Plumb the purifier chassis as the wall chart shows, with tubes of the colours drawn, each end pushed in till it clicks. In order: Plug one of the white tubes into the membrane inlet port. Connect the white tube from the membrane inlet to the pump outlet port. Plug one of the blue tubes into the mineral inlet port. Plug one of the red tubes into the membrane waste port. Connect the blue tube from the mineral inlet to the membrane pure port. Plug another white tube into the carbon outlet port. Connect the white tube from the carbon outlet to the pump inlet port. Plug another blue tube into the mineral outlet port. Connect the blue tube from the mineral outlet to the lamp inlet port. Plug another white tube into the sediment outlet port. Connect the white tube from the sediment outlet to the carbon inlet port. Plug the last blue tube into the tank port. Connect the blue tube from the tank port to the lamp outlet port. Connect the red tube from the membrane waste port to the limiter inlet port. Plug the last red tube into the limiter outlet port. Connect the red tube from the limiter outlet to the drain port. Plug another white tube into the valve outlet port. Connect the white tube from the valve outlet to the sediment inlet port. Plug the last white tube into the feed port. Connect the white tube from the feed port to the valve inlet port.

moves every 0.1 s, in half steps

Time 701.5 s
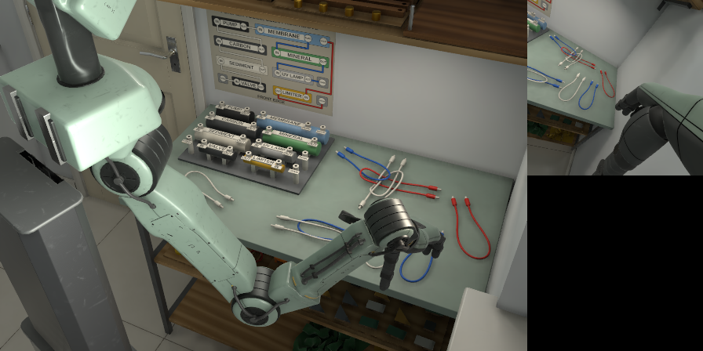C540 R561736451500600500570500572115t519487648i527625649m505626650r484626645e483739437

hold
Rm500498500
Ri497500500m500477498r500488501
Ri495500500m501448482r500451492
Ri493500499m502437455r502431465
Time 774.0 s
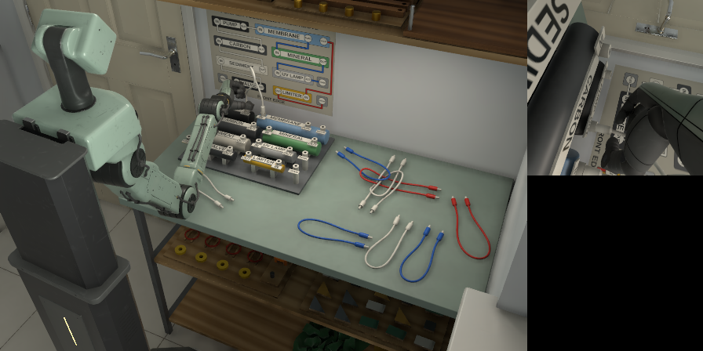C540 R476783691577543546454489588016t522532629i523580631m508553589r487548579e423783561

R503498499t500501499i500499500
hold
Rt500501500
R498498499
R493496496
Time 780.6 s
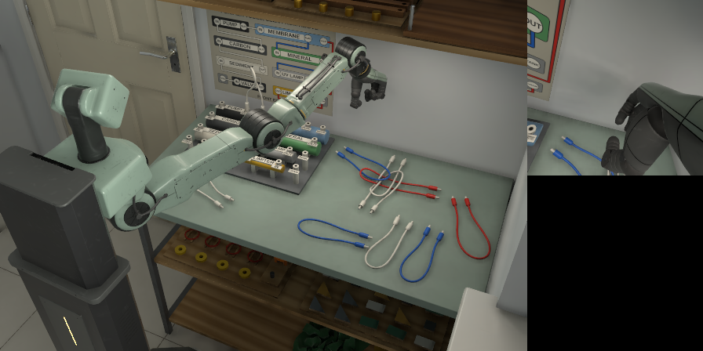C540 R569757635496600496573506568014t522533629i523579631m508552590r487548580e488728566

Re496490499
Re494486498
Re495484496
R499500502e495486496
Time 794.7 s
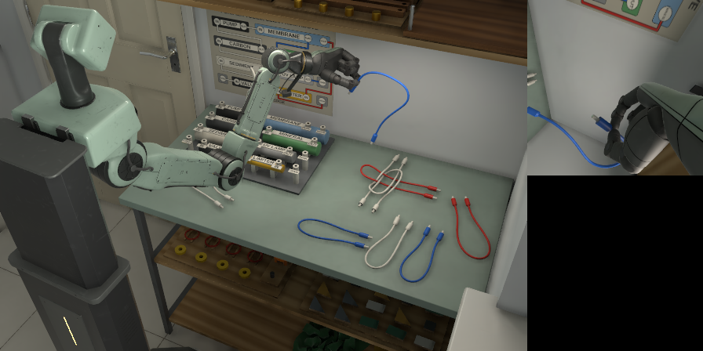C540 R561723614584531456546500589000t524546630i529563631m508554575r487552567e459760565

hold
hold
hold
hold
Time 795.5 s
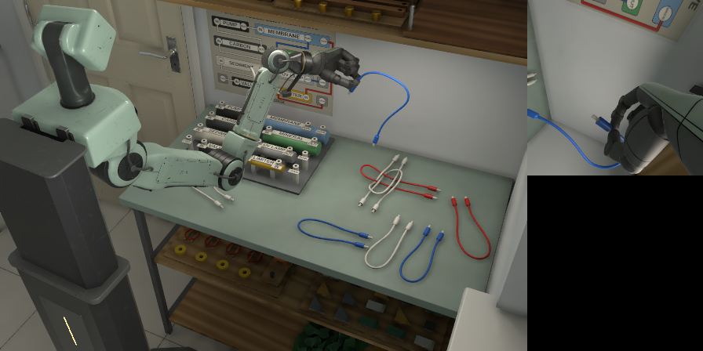C540 R561723614584531456546500589000t524546630i529563631m508554575r487552567e459760565

hold
hold
hold
hold
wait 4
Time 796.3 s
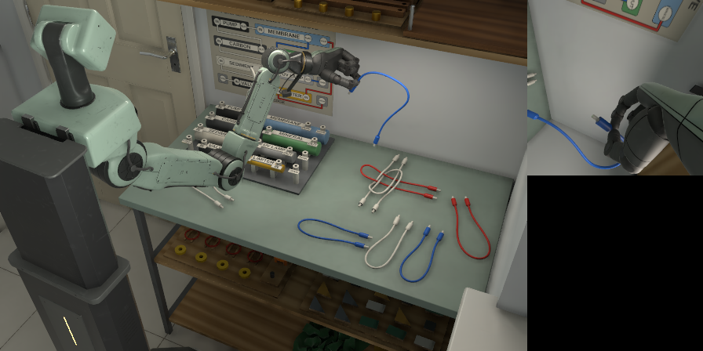C540 R561723614584531456546500589000t524546630i529563631m508554575r487552567e459760565

R477502499
R458504498
R450504498t500514492i499488493
R450504498t500517490i499486491
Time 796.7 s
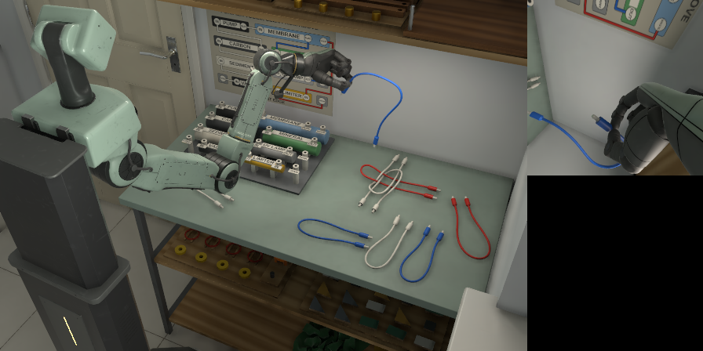C540 R554723614585531456546500589000t524546630i527563631m508554575r487552567e455763565

R448506497t501519489i501483489
R444506496t502521487i504481487
R434506494t503523485i505479485
R423506497t503525483i504477483
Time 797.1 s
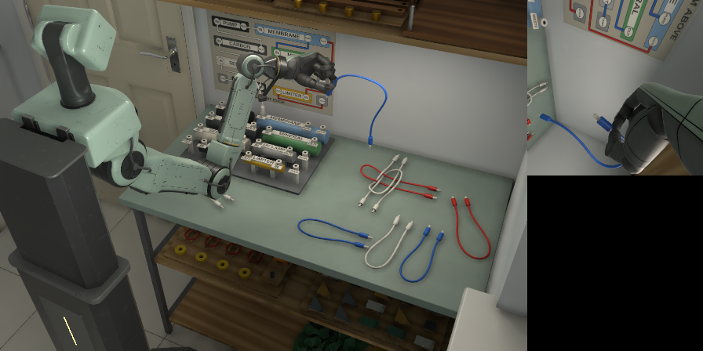C540 R541725613585531457546500589000t523546630i525563631m508554575r487552567e448768565

R415508496i505478483
R411510495
R409508494
R409508494i505478484
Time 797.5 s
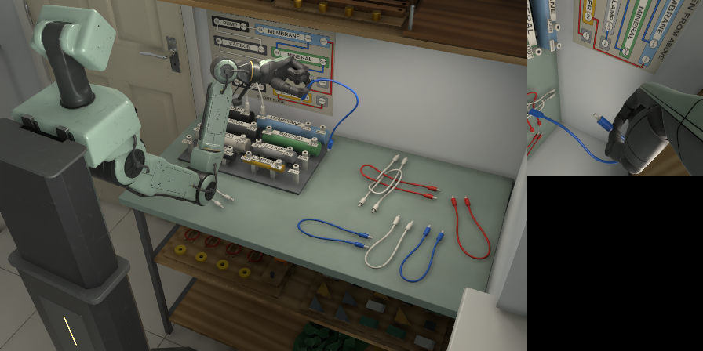C540 R522727612585530457545499589000t523546629i525563631m508554575r487552567e437774564

R409510494
R408510496
R406510495
R406512495
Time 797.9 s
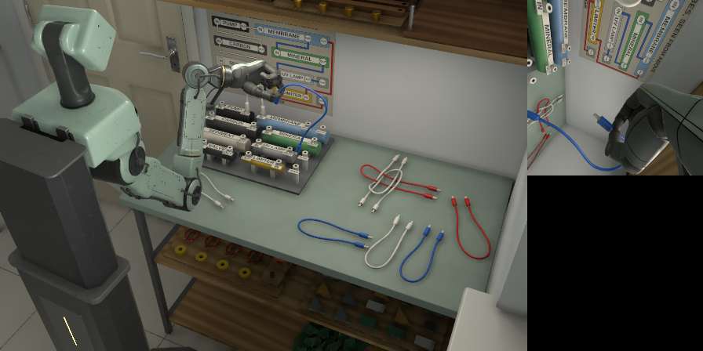C540 R502729611585530457545499589000t523546629i525563631m508554575r487552567e425779563

R409514494
R411514495
R410518497
R412526497
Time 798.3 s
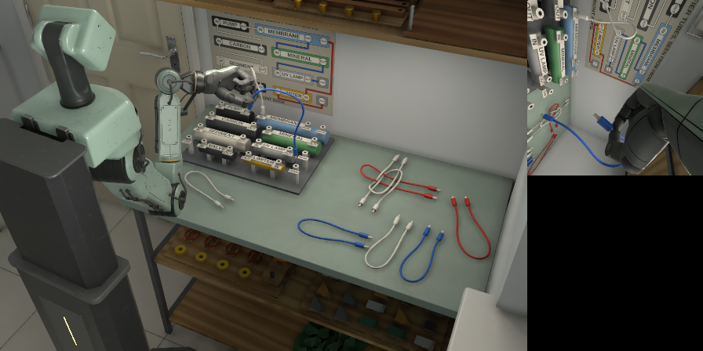C540 R482732609585531457545499589000t523546629i525563631m508554575r487552567e414783561

R421542496
R436560495
R459576496
R477586499
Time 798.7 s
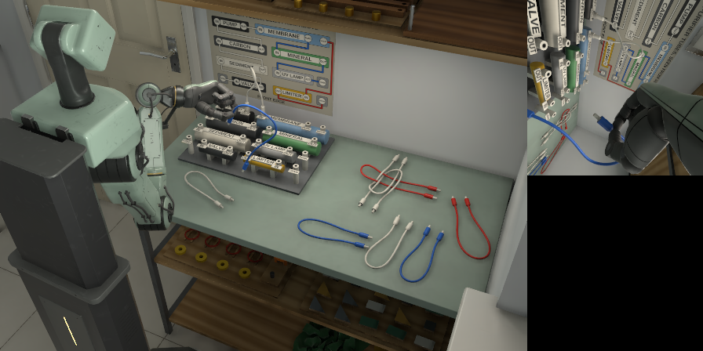C540 R468745608585530456546499589000t523546629i525563631m508554575r487552567e406789551

R491590501
R499592504497500501500
R511586517496496501500
R523574531494494500500
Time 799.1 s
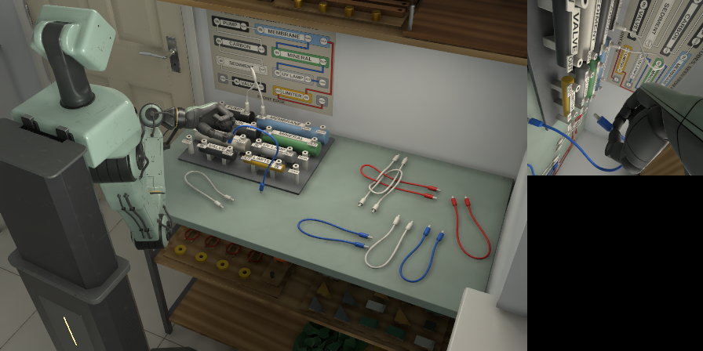C540 R468764610585529456545501589000t523546629i525563631m508554575r487552567e406794539

R535552552494492500500
R544530568494492498500
R551516574496492499500
R552508575496494501500
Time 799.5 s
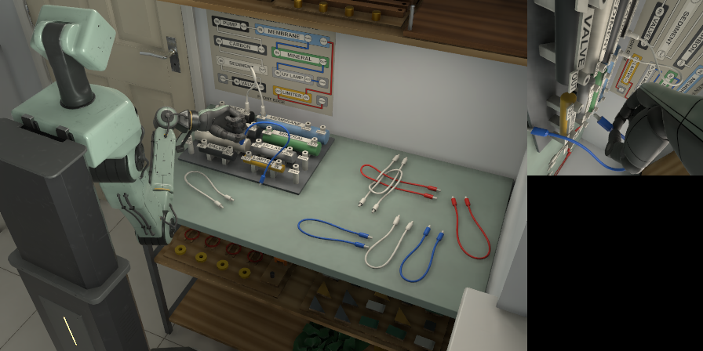C540 R477773624587526459542505591000t523546629i525563631m508554575r487552567e409792544

R552504577497494501500
R552504577498494499500
R551504574498494499500
R549502572
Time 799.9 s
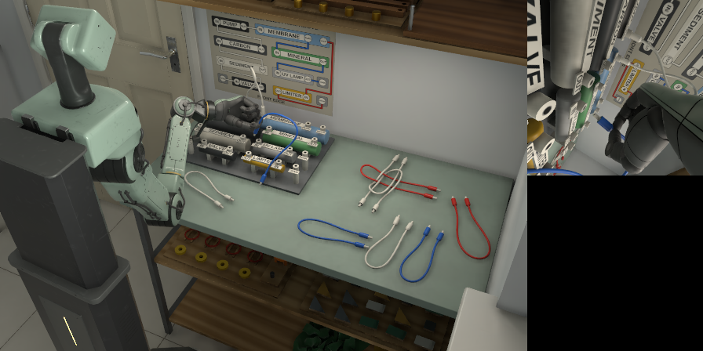C540 R488774640588525460540508591000t523546629i525563631m508554575r487552567e414785557

R545502566
R539502558500496500500
R532502547
R527502539
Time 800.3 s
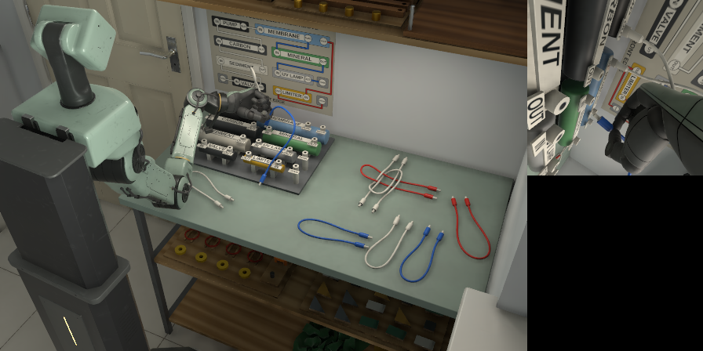C540 R497776652588525460539508592000t523546629i525563631m508554575r487552567e418778567

R519500530
R516500522
R508500513t503524484i505479485
R502498505t502520488i504483489m500500499r500501499
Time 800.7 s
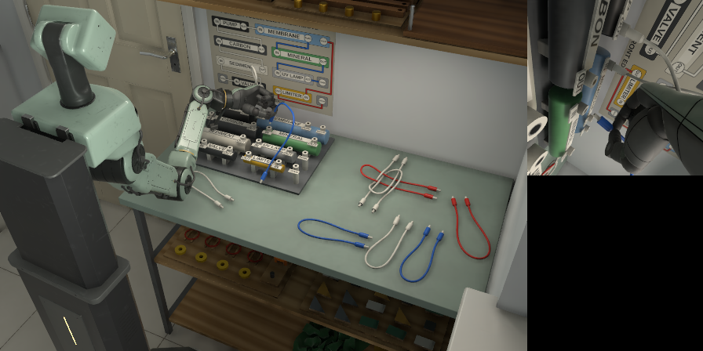C540 R500776658589525461538508592000t523546629i525563631m508554575r487552567e420775570

Rt501516491i503486492m500501498
Rt501513493i502489494
Rm500500501
Rr500499501
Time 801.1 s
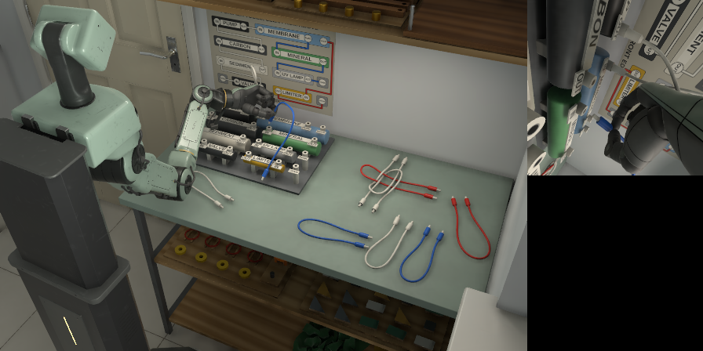C540 R500776658589525461538508592000t524545630i528563631m508555574r487553566e420775570

Ri499489493
hold
hold
hold
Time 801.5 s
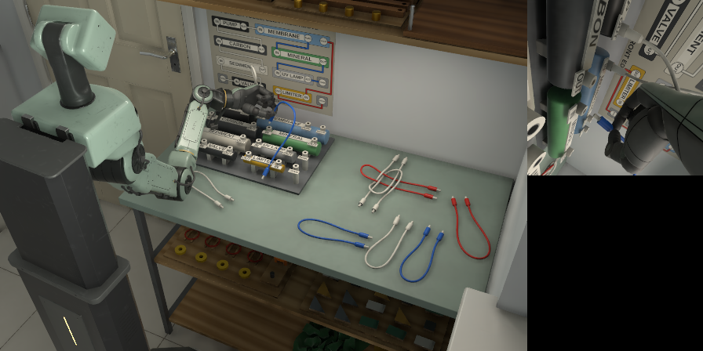C540 R500776658589525461538508592000t523546630i525563631m508555575r487552567e420775570

hold
hold
hold
hold
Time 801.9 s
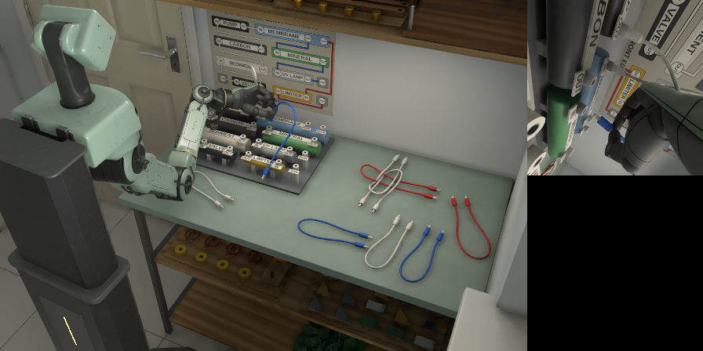C540 R500776658589525461538508592000t523546630i525563631m508555575r487552567e420775570

hold
hold
hold
hold
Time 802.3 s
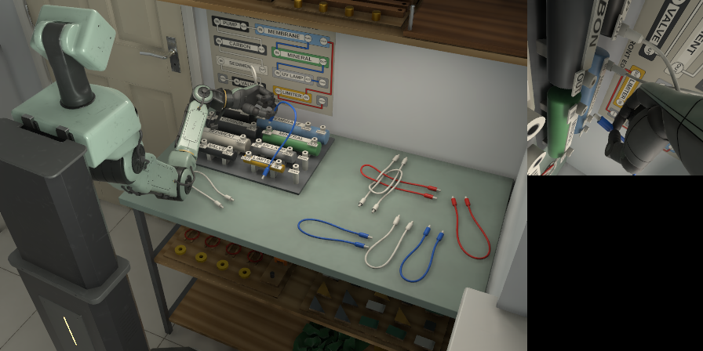C540 R500776658589525461538508592000t523546630i525563631m508555575r487552567e420775570

hold
hold
hold
hold
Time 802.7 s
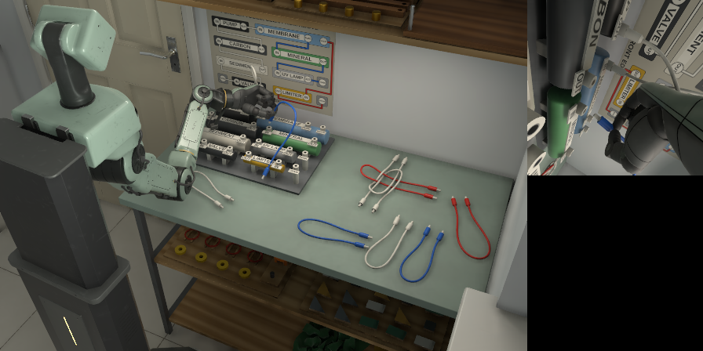C540 R500776658589525461538508592000t523546630i525563631m508555575r487552567e420775570

hold
hold
hold
hold
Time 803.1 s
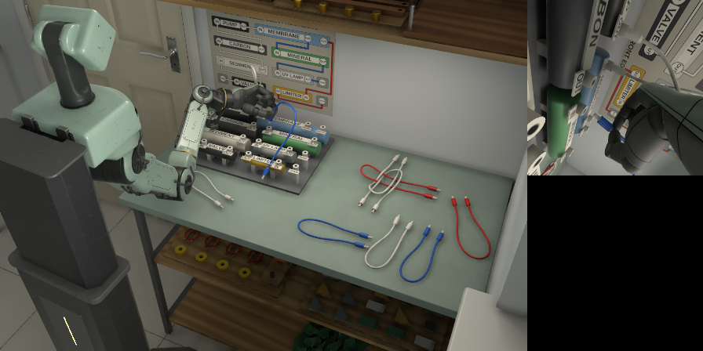C540 R500776658589525461538508592000t523546630i525563631m508555575r487552567e420775570

hold
hold
hold
hold
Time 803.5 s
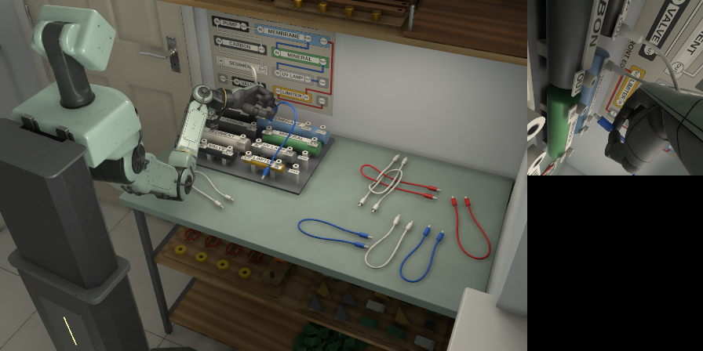C540 R500776658589525461538508592000t523546630i525563631m508555575r487552567e420775570

hold
hold
hold
hold
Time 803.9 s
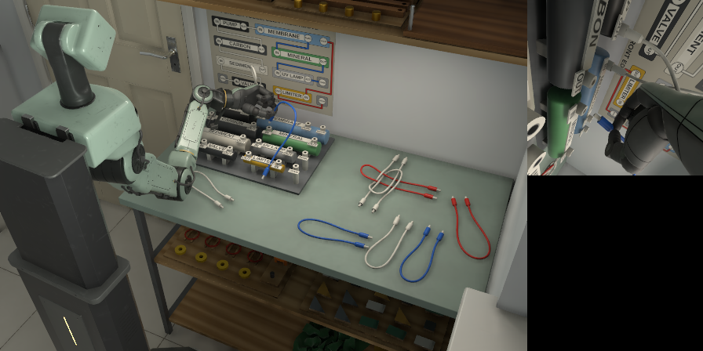C540 R500776658589525461538508592000t523546630i525563631m508555575r487552567e420775570

hold
hold
hold
hold
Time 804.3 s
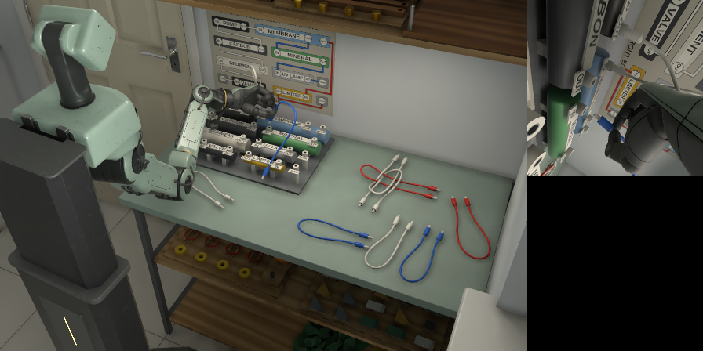C540 R500776658589525461538508592000t523546630i525563631m508555575r487552567e420775570

hold
hold
hold
hold
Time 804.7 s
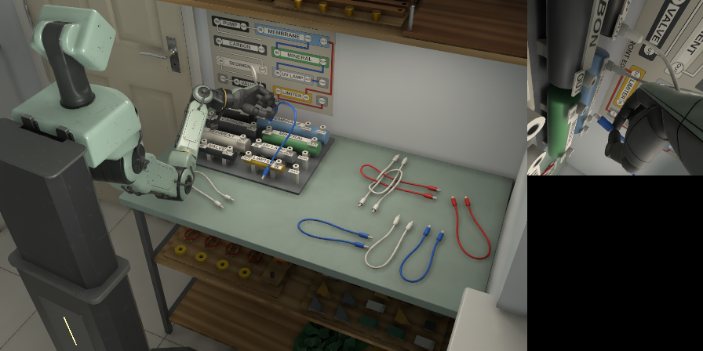C540 R500776658589525461538508592000t523546630i525563631m508555575r487552567e420775570

hold
hold
hold
hold
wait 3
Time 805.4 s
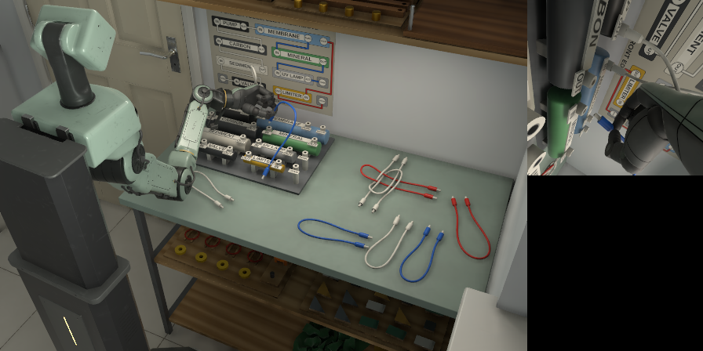C540 R500776658589525461538508592000t523546630i525563631m508555575r487552567e420775570

hold
hold
hold
hold
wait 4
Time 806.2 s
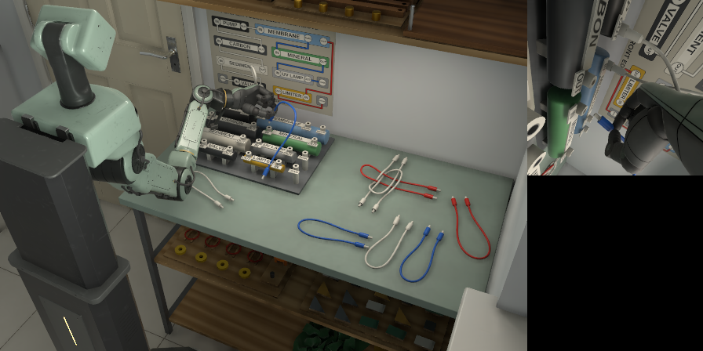C540 R500776658589525461538508592000t523546630i525563631m508555575r487552567e420775570

hold
hold
hold
hold
hold
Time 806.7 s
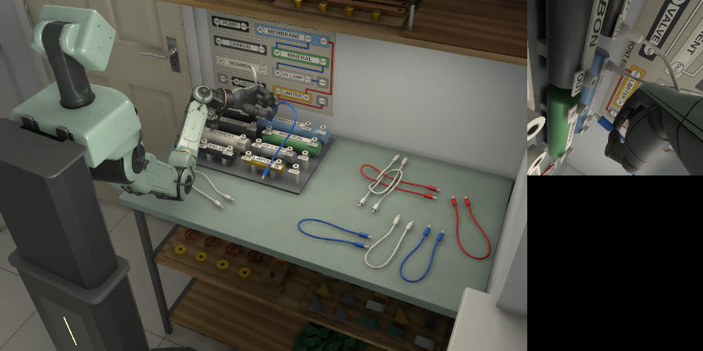C540 R500776658589525461538508592000t523546630i525563631m508555575r487552567e420775570

hold
hold
hold
hold
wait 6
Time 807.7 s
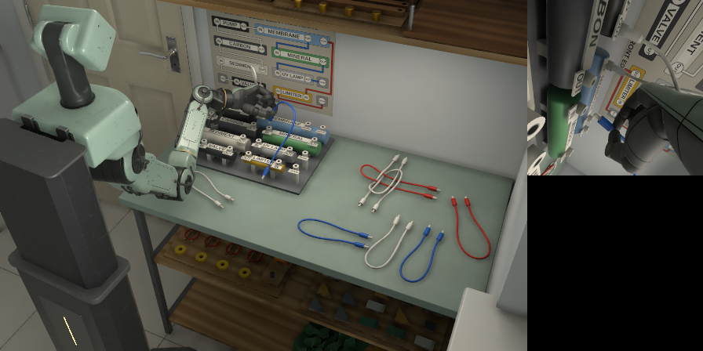C540 R500776658589525461538508592000t523546630i525563631m508555575r487552567e420775570

hold
hold
hold
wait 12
R503510499497494503500
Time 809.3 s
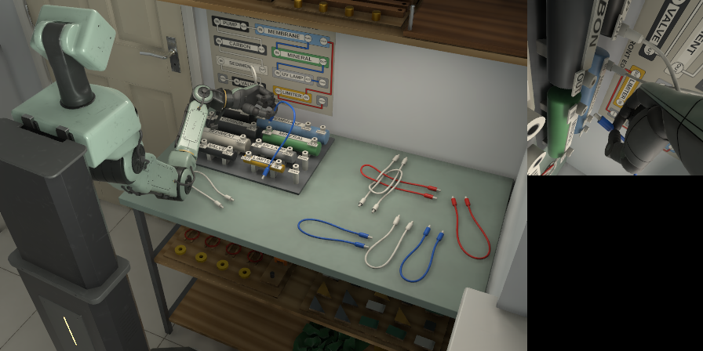C540 R500776658589525461538508592000t523546630i525563631m508555575r487552567e420775570

R504518499492488506500
R505520498494490506500
R503514499
R500510500
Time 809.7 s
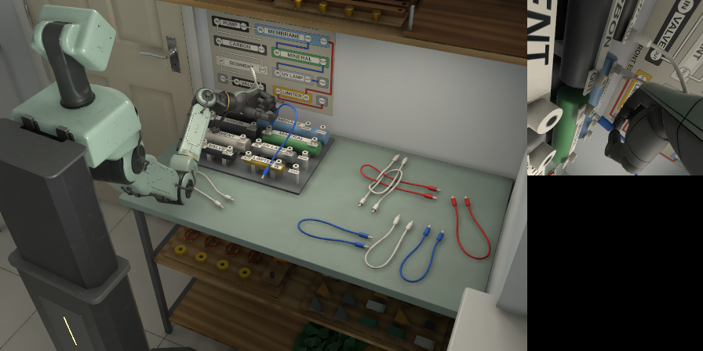C540 R501780658590527466532513594000t523546630i525563631m508555575r487552567e421777568

R497508501
R497506501
R498506499499500497500
R494502498503502486500
